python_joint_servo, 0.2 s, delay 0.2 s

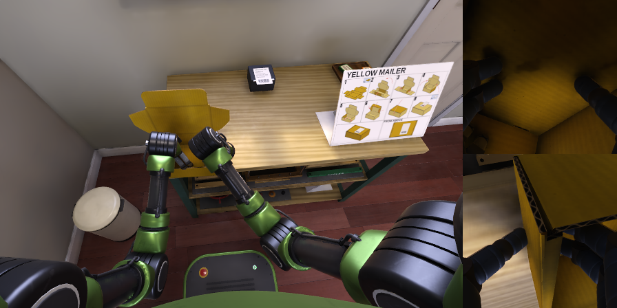R joints -36 12 102 -34 -112 -62, 516 22 36, 33 24 -91, -5 97 24, 19, tips 0 -18 143, 12 19 146, -12 17 146. L joints -9 2 111 -14 -76 -139, 539 148 21, 8 -21 -97, 88 48 -3, 65, tips 0 41 145, 12 -41 146, -12 -42 147. Torso joints 529. Base. Head -5 59. Camera 97 -6 759, 51 -5 -86, -9 -100 0
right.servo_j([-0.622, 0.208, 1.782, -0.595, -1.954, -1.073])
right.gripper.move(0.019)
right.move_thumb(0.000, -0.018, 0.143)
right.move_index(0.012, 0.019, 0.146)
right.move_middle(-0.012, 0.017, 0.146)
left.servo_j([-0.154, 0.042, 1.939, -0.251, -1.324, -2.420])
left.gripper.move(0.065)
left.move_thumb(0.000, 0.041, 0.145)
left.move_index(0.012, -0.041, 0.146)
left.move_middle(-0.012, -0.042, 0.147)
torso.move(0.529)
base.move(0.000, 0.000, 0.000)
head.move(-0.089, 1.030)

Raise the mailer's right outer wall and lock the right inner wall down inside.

right.servo_j([-0.556, 0.163, 1.854, -0.464, -1.890, -1.099])
right.gripper.move(0.000)
right.move_thumb(0.000, 0.001, 0.135)
right.move_index(0.012, 0.003, 0.140)
right.move_middle(-0.012, 0.002, 0.141)
left.servo_j([-0.153, 0.039, 1.916, -0.247, -1.313, -2.413])
left.gripper.move(0.067)
left.move_thumb(0.000, 0.043, 0.146)
left.move_index(0.012, -0.041, 0.147)
